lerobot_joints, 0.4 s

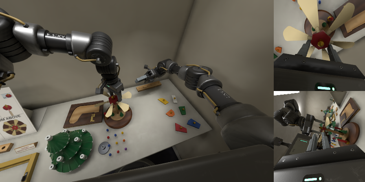R joints 79 20 -95 45 -51 94 86, 581 -87 211, -45 89 8, 40 29 -87, 18. L joints 113 8 -107 105 -71 19 141, 477 58 194, 0 0 -100, 71 70 0, 58. Torso joints 732. Base. Camera 129 -12 607, 67 -10 -74, -15 -99 0
{"right_j1.pos": 78.6, "right_j2.pos": 19.5, "right_j3.pos": -95.1, "right_j4.pos": 44.8, "right_j5.pos": -50.8, "right_j6.pos": 93.6, "right_j7.pos": 86.0, "right_grip.pos": 16, "left_j1.pos": 113.1, "left_j2.pos": 8.3, "left_j3.pos": -106.9, "left_j4.pos": 104.7, "left_j5.pos": -71.2, "left_j6.pos": 18.8, "left_j7.pos": 140.6, "left_grip.pos": 53, "t1.pos": 732.0, "forward.pos": 0.0, "left.pos": 0.0, "turn_left.pos": 0.0}

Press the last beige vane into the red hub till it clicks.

{"right_j1.pos": 78.5, "right_j2.pos": 19.4, "right_j3.pos": -95.2, "right_j4.pos": 44.6, "right_j5.pos": -50.7, "right_j6.pos": 93.7, "right_j7.pos": 86.0, "right_grip.pos": 16, "left_j1.pos": 122.2, "left_j2.pos": 8.3, "left_j3.pos": -107.5, "left_j4.pos": 103.5, "left_j5.pos": -70.1, "left_j6.pos": 28.1, "left_j7.pos": 139.7, "left_grip.pos": 53, "t1.pos": 732.9, "forward.pos": 0.0, "left.pos": 0.0, "turn_left.pos": 0.0}
